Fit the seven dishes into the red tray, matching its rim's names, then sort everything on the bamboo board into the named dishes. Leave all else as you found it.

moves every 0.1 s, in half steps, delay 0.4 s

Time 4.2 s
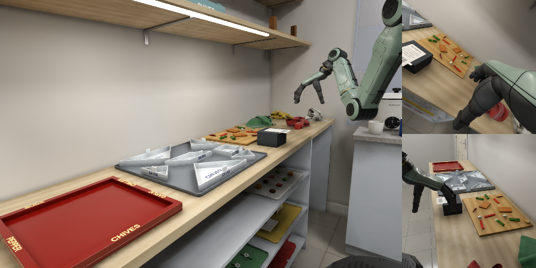C512 R648531589500600500423500563115t519487648i527625649m505626650r484626645e673536514

hold
B500500501
B500500505
B500500511
B500500516
B500500521
R498500499 B500500526
B500500531
B500500535
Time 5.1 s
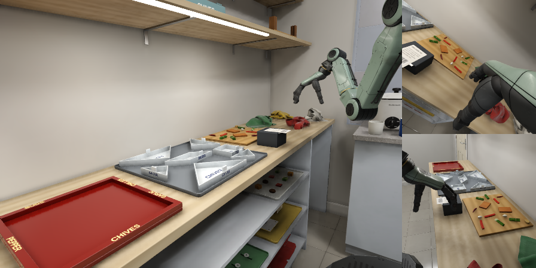C512 R646531588500600500422500562115t519487648i527625649m505626650r484626645e672536514

B500500539
B500500544
R498500499 B500500548
B500500551
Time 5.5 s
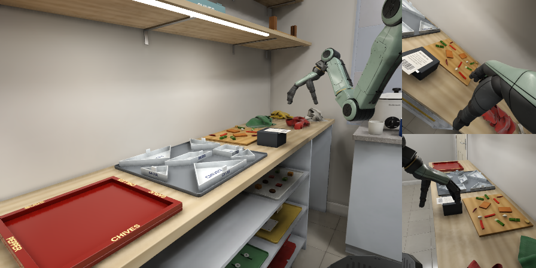C512 R636531585500600500417500556115t519487648i527625649m505626650r484626645e667536512

B500500554
B500500558
B500500560
B500500563
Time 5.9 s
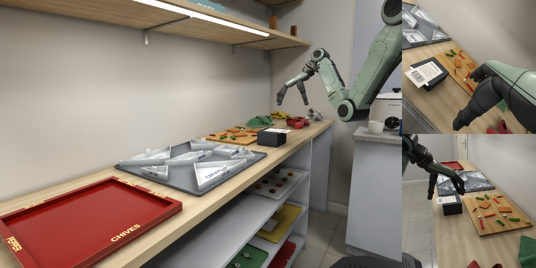C512 R621531578500600500411500546115t519487648i527625649m505626650r484626645e659536509

B500500565
B500500566
B500500567
B500500568
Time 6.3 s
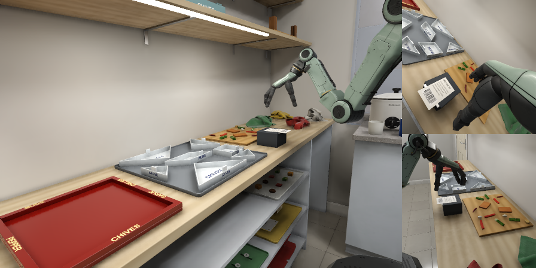C512 R598531563500600500404500528115t519487648i527625649m505626650r484626645e650536503

B500500569
B500500569
B500500569
B500500568
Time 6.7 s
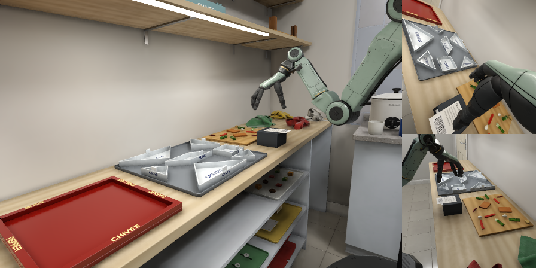C512 R577531542500600500400500508115t519487648i527625649m505626650r484626645e640536495

B500500567
B500500566
B500500564
B500500562
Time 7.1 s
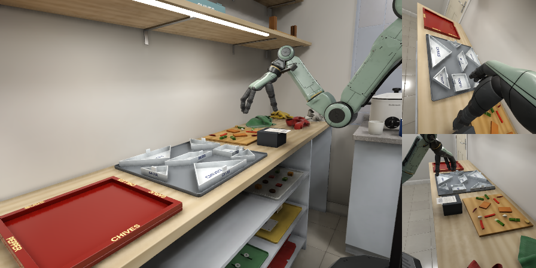C512 R561531517500600500401500486115t519487648i527625649m505626650r484626645e633536484

B500500559
B500500557
B500500554
B500500550
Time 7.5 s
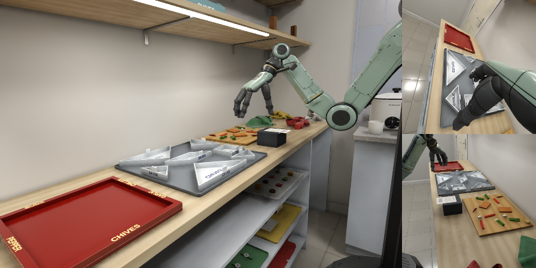C512 R550531490500600500406500466115t519487648i527625649m505626650r484626645e627536472

B500500545
B500500542
B500500538
B500500533
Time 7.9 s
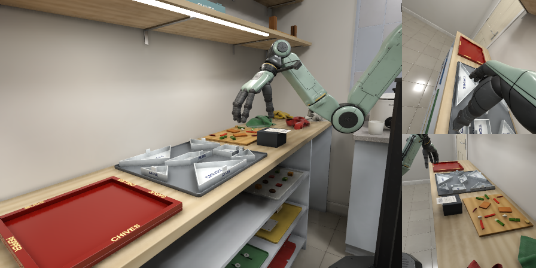C512 R546531468500600500412500452115t519487648i527625649m505626650r484626645e625536462

B500500529
B500500524
R499500502 B500500519
B500500514
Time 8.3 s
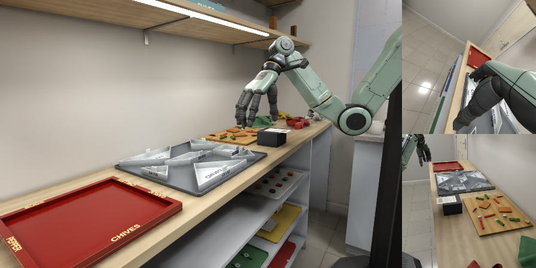C512 R546531448500600500420500440115t519487648i527625649m505626650r484626645e624536453

R500498503 B500500509
hold
R500500500 B503500500
B510500499
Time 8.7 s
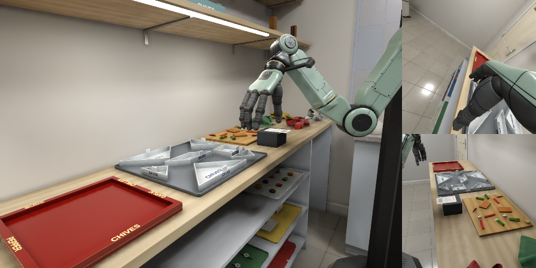C512 R547531436500600500425500434115t519487648i527625649m505626650r484626645e624536449

B517500500
B524500500
B531500500
B537500500
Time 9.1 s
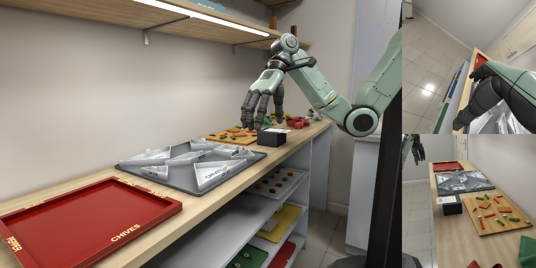C512 R547531434500600500427500432115t519487648i527625649m505626650r484626645e624536448

B543500500
B548500500
B552500500
B556500500
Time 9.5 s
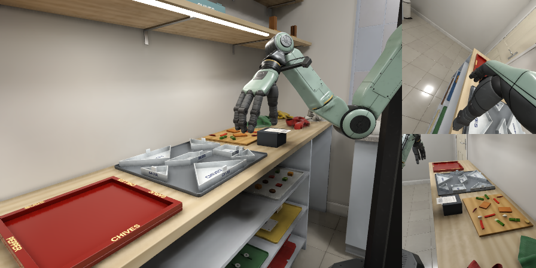C512 R539531426500600500427500432115t519487648i527625649m505626650r484626645e617536441

B559500500
B561500500
B562500500
R500500500 B563500500
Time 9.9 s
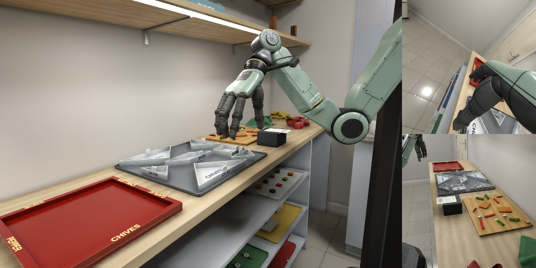C512 R524531412500600500427500432115t519487648i527625649m505626650r484626645e601536426

B562500500
B561500501
B558500501
B555500500
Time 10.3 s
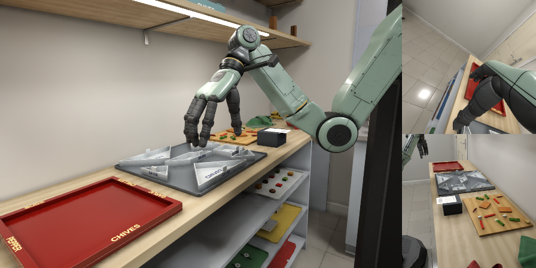C512 R504531394500600500427500432115t519487648i527625649m505626650r484626645e582536408

B551500500
B546500500
B541500500
B535500500
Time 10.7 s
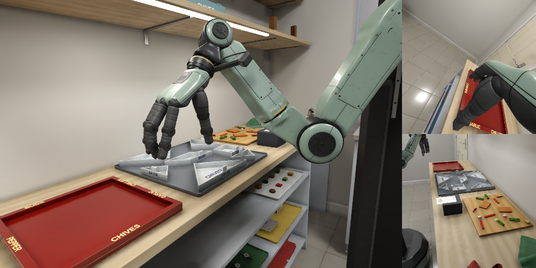C512 R484531375500600500427500432115t519487648i527625649m505626650r484626645e562536390

B528500500
B522500500
B515500500
B507500500
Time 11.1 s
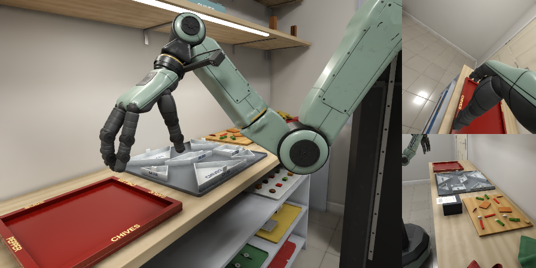C512 R469531361500600500427500432115t519487648i527625649m505626650r484626645e546536375

B502500499
B500500495
B500500489
B500500484
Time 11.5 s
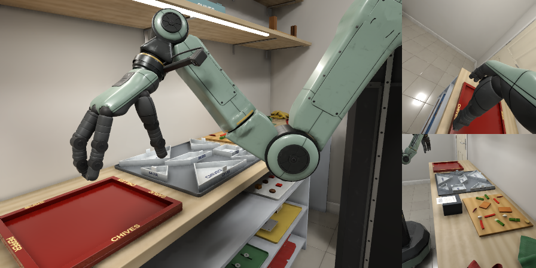C512 R461531354500600500427500432115t519487648i527625649m505626650r484626645e539535369

B501500479
B501500474
B501500469
R500500503 B502500464
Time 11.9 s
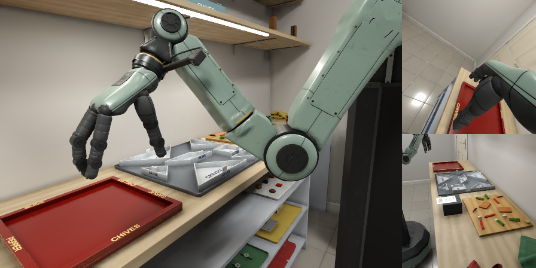C512 R461531356500600500426500433115t519487648i527625649m505626650r484626645e538536369

B502500460
B502500456
B502500452
B502500449
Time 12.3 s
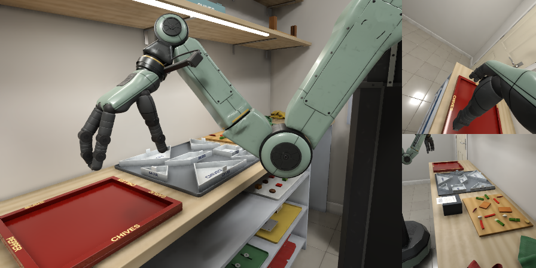C512 R459531367500600500421500439115t519487648i527625649m505626650r484626645e538536374

B502500445
B503500442
B503500439
B503500437
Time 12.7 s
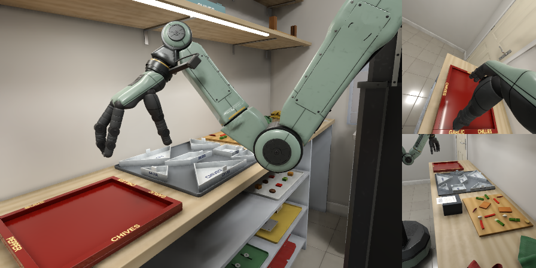C512 R459531383500600500414500449115t519487648i527625649m505626650r484626645e538536382

B503500435
R502498501 B503500434
B503500432
B503500431
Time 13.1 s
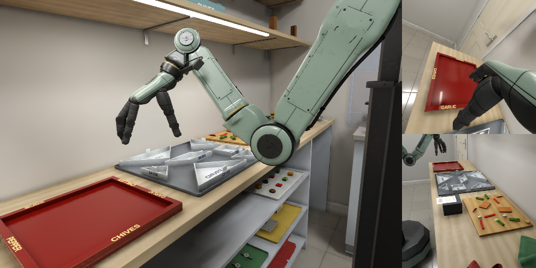C512 R462531410500600500406500467115t519487648i527625649m505626650r484626645e539536392

B503500431
B503500431
B503500431
B503500431
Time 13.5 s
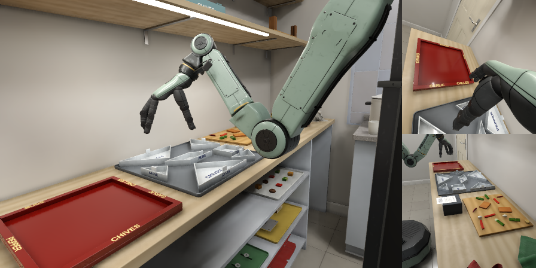C512 R472531437500600500401500487115t519487648i527625649m505626650r484626645e543535403

R500500500 B503500432
B503500435
B503500437
B503500438
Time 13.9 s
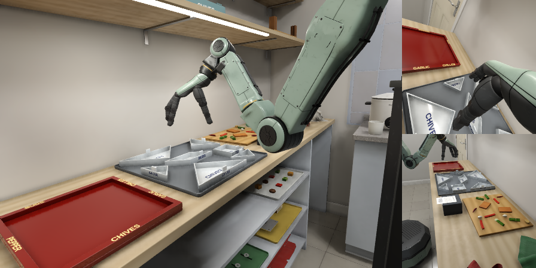C512 R487531462500600500400500508115t519487648i527625649m505626650r484626645e550535414

B502500441
B502500444
B503500447
B503500451
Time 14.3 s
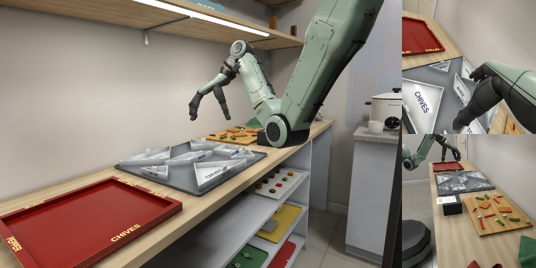C512 R506531482500600500404500528115t519487648i527625649m505626650r484626645e558535423

B502500455
R498500499 B502500459
B502500463
B501500467
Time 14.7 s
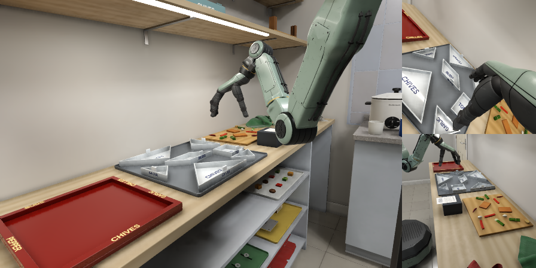C512 R526531496500600500410500544115t519487648i527625649m505626650r484626645e567535429

B501500473
R498500499 B501500478
B501500482
R498500499 B501500488
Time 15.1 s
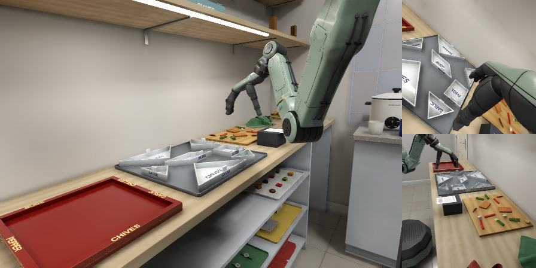C512 R542531504500600500417500556115t519487648i527625649m505626650r484626645e573535432

B500500493
hold
hold
hold
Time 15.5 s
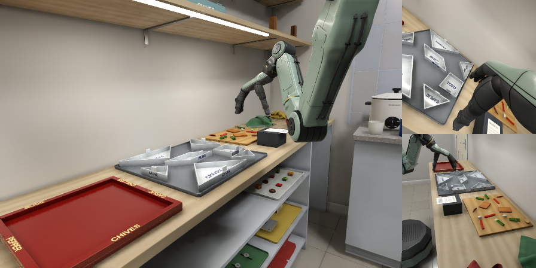C512 R551531508500600500421500562115t519487648i527625649m505626650r484626645e577536434

hold
Ri500501500
Rt500494498i500508497m500503498r500501499
Rt499484493i500518490m500513493r500508496
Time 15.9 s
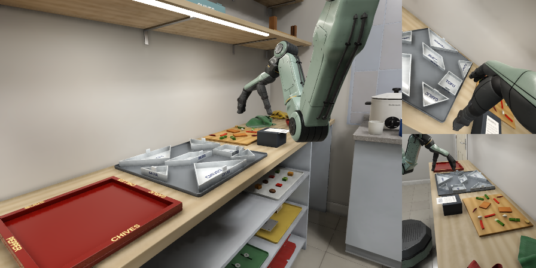C512 R553531508500600500422500563115t519487648i527625649m505626650r484626645e578536434

Rt499476486i500525483m500520487r500518489
Rt502477483i500522482m500521484r500527481
Rt501485486i500514485m500518484r500519485
Rt501492491i500507491m500510490r500508491
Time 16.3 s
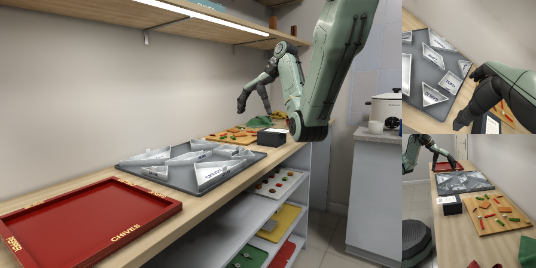C512 R553531508500600500422500563115t519486647i527626649m505626649r484626645e578536434

Rt498497496m500506495r500505494
Rt499498498m500502498
R496502495t500503501i500496503m500498502r500497503
R481510479t501505503i500495505m500495505r500495505
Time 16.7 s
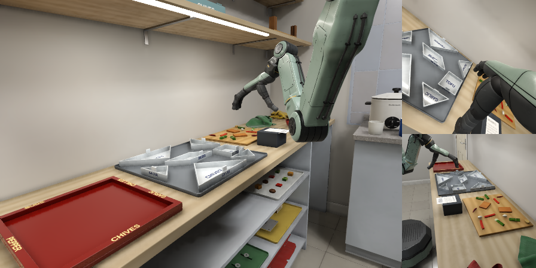C512 R553531508500600500422500563115t520460630i527652630m505650632r484651628e578536434

R459520461498500499500t500505504i500495505r500495505
R437528441498500496500i500501500m501500500r500498502
R423534429498500496500t500506504i500497501m500498500
R419538423497502498500t500501501i500498502m500498502
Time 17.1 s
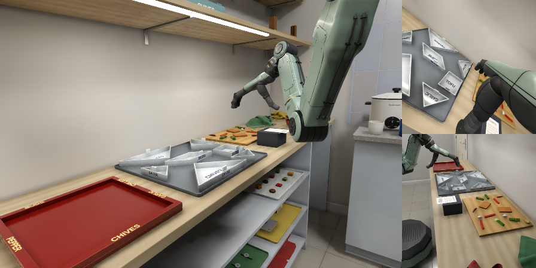C512 R552531508500600500422500563115t519457626i527654627m505655628r484655624e578536433

R419538421497502498500t500502501i500497502m500499501
R421538422497500498500t500498499i500501499m500501500
R419538423t500499500i500501500m500500501
R419538423497500498500t500499501i500500501m500498502
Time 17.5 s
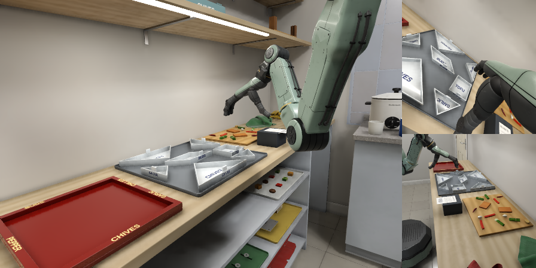C512 R540537496502600499422503563115t519463631i527651630m505651631r484650629e572541422

R421536422497500498500t500500501i500499501
R421536425497500498500
R428534432
R445526446
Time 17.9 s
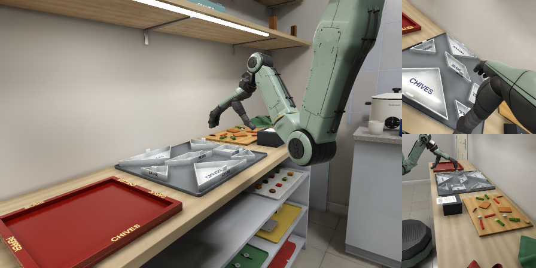C512 R522546479505600497423506563115t519463631i527649631m505651632r484650629e569545406

R465516466497500500500
R484508484
R495502497
hold
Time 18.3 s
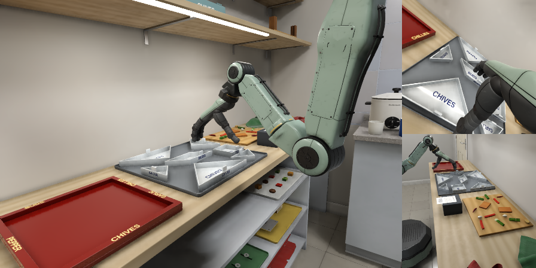C512 R505554462508600495423509564115t519463632i527648633m505649634r484650629e569547396

hold
R500502500
R500512500e501514498
R500528500e500530500
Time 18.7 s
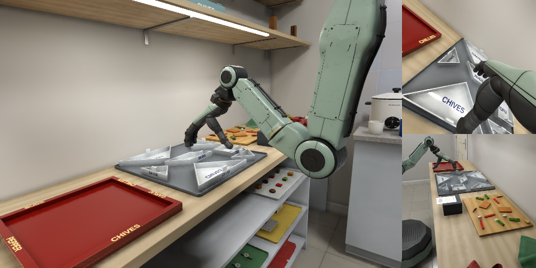C512 R500556457508600494424510564115t519463632i527648633m505648634r484650629e569547394

R500536500e500538500
R500530500e499534502
R500518500e499520502
hold
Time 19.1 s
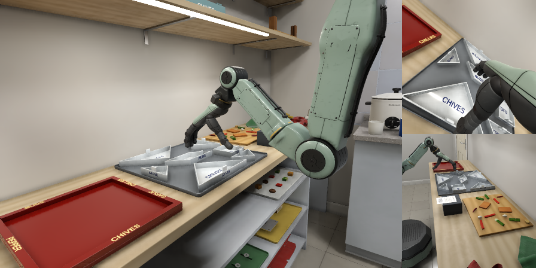C512 R500557457507600494423510564115t519463632i527648633m505648634r484650629e569548394

hold
hold
R500500500
hold
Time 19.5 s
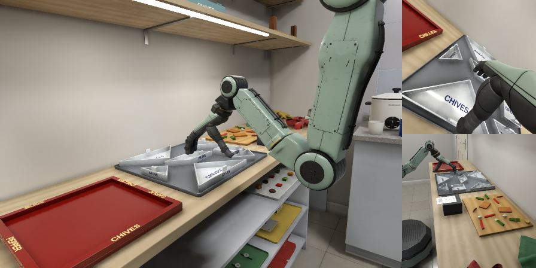C512 R500564457507600494423510564115t519463632i527648633m505648634r484650629e569555394

R500508500
R500522500
R500532500
R500534500
R500532500
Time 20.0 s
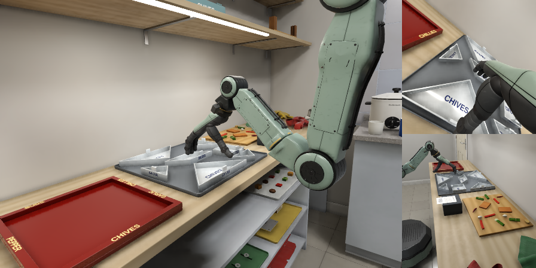C512 R500564457507600494423510564115t519463632i527648633m505648634r484650629e569555394

R500528500502500501500
R500520500
R501510498
hold
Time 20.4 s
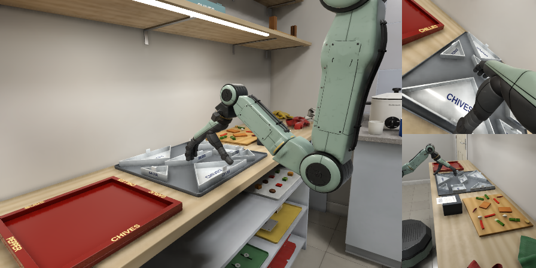C512 R500571457508599494423510564115t519463632i527648633m505648634r484650629e571555392

hold
hold
Rt500504503i500497503m500496503r500496503
Rt500505504i500496504m500495504r500495504
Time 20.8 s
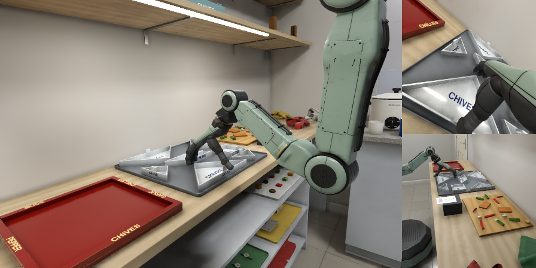C512 R500574457507600494423509564115t519463632i527648633m505648634r484650629e573555389

Ri500495504m500495504r500495504
Ri500495504m500495504r500496504
Rt500501501i500495504m500495504r500496504
Rt500501501i500495504m500495504r500495504
Rt500502501i500495504m500495504r500494504
Rt500503501i500495504m500495504r500494504
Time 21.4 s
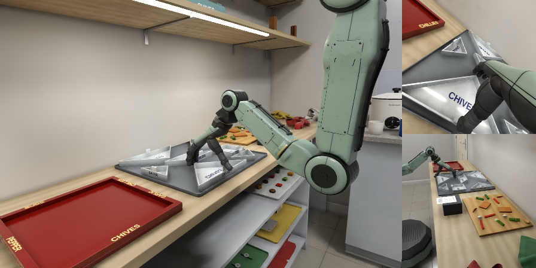C512 R500574457507600494423509564115t519467636i527645636m505644638r484645632e573555389

Rt500504502i500494504m500495503r500495503
Rt500505503i500493504m500494503r500495503
Rt500505503i500493504m500494503r500495503
Rt500505503i500499500m500495503r500496503
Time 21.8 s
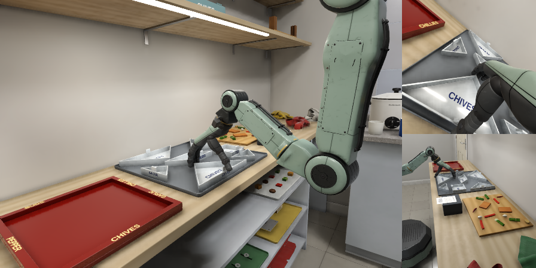C512 R500574457507600494423509564115t519470638i527639641m505638643r484639637e573555389

R500500500t500506502i500494502m500499500r500495503
Rt501519506i499487504m500495500r500495503
Rt501531507i499479505m500490500
Rt501532507i498478505m501488501
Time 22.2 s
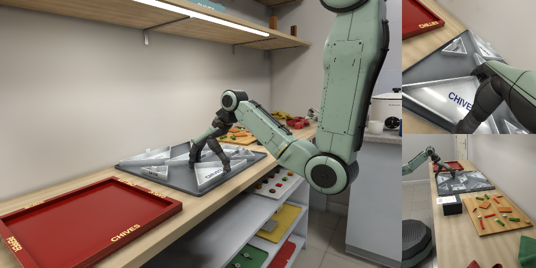C512 R500574457507600494423509564115t519475640i527633645m505632647r484633642e573555389

Rt501531506i497476506m502484503r500499500
Rt501531505m503482503r500498500
Rm504482503
Rt500530505
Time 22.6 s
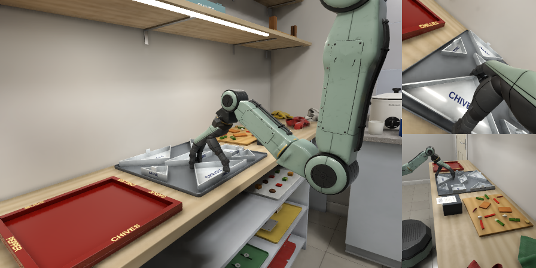C512 R500574457507600494423509563115t519480643i529630646m504632646r484627645e573555390

hold
Ri495475505
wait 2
R500486500t499529504m505481503
R500466500
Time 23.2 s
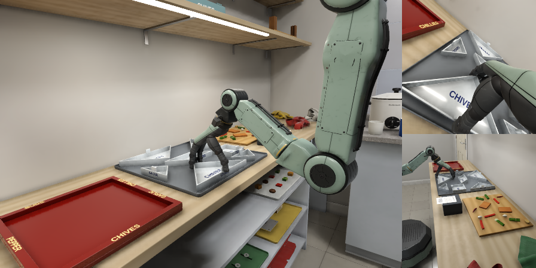C512 R500574457508600494423510563115t520482645i530630647m503633647r484625645e573555390

R499452502i494474506m506479503
R500448500
R498446496
R491448489
R475460470t497525503i493471507m507477503
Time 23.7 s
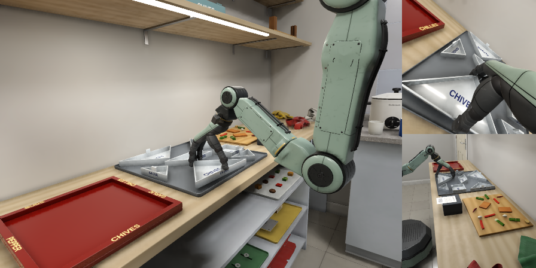C512 R500571457507600494423510563115t521484645i530631646m502635647r484625645e572555391

R458476448
R447490433498498499500
R441496424t496525502m508477502
R439498423
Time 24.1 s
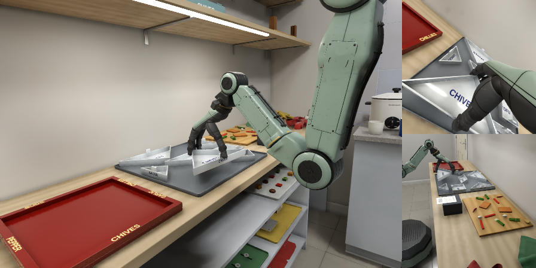C512 R499559456507600495423509564115t521485646i530633646m502635647r484625645e567554396

R439498423t496524502i492470506
R439498423t495524502m509476503
R438498422499498502500
R438498422
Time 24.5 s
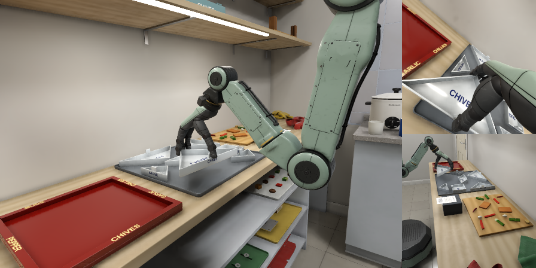C512 R488556442508600494423509563115t521485646i530633646m503635647r484625645e563554395

R439498423
R439496423498498499500
R439496423t496523502i491469506m509475503
R439498423
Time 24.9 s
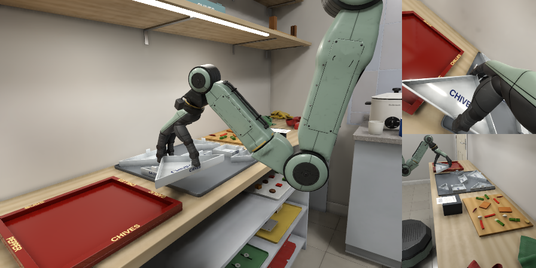C512 R474556425508600495423509563115t520485646i530632646m503635647r484625645e558553392

R441498421499498502500
R439496423
R439496423t495522502m510474503
R439498423
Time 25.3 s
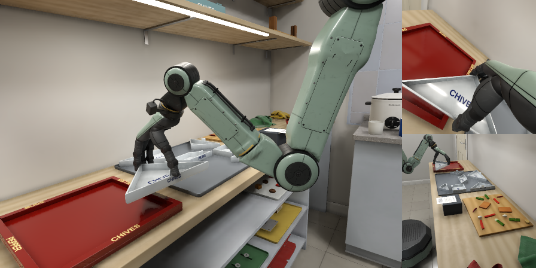C512 R461556407508600495422510562115t520485646i530632646m503635647r484625645e548551389

R443502428
R458510446
R475518465497498500500
R490512486t496521502i490469506m510474503
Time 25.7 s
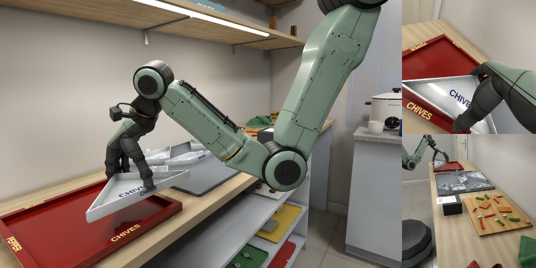C512 R447556390508600495422510562115t520485646i530632646m503635647r484625645e538548383

R498504499
hold
hold
R500502497501500498500
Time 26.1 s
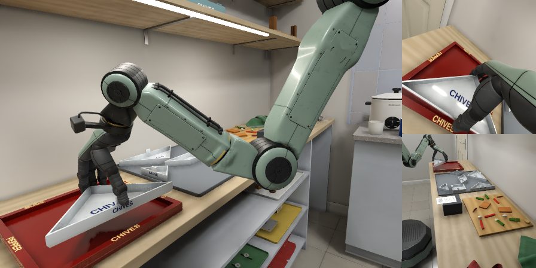C512 R437559377508600495422510561115t519484646i530632646m504635647r484625645e531544378

R500508497504500498500i489468506
R500512497
R500518497501500498500
R501520498
